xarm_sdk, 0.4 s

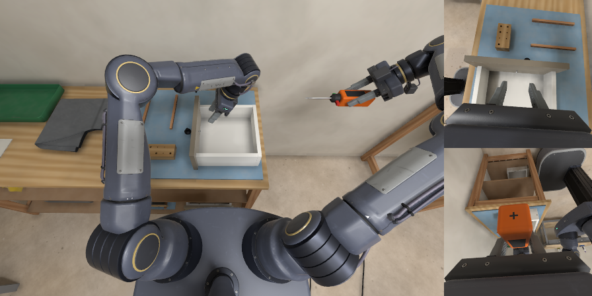R 505 -428 280, 0 69 -72, -100 0 0, 42. L 511 37 187, 0 48 -88, 100 -1 0, 46. Base. Head 0 60. Camera 41 -3 745, 50 0 -87, 0 -100 0
right.set_servo_cartesian([505.5, -427.9, 280.0, 179.9, 43.8, -90.3])
right.set_gripper_position(322)
left.set_servo_cartesian([510.8, 37.5, 187.0, -180.0, -28.5, 89.4])
left.set_gripper_position(357)
base.move(0.0, 0.0, 0.0)
head.move(0.1, 59.9)

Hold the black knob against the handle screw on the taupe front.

right.set_servo_cartesian([505.4, -427.8, 280.8, 179.9, 43.8, -90.3])
right.set_gripper_position(245)
left.set_servo_cartesian([517.5, 61.3, 181.6, -180.1, -11.9, 89.4])
left.set_gripper_position(358)
base.move(0.0, -0.2, 0.0)
